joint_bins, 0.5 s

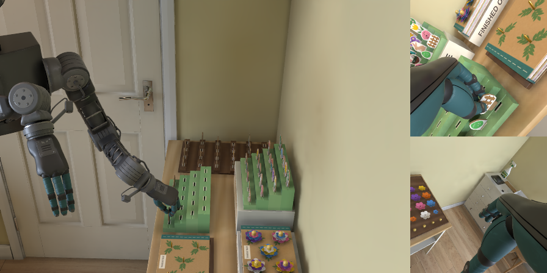R joints 99 6 -76 74 -120 91 -116, 611 69 463, 0 0 -100, 100 0 0, 96, tips 15 -12 123, 21 106 124, 4 106 125, -13 107 122. L joints -16 18 5 121 -22 -93 41, 360 441 70, -25 22 -94, -65 -76 -1, 0, tips 16 -39 124, 24 -55 125, 7 -51 125, -10 -43 56. Torso joints 507. Base. Camera 1518 -62 1151, -74 41 -53, 48 88 1

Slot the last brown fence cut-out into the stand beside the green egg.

128 128 128 128 128 128 128 255 128 128 128 128 128 128 128 128 128 128 128 128 129 128 128 126 129 128 127 0 128 128 128 128 128 128 128 128 128 128 128 128 128 128 128 128
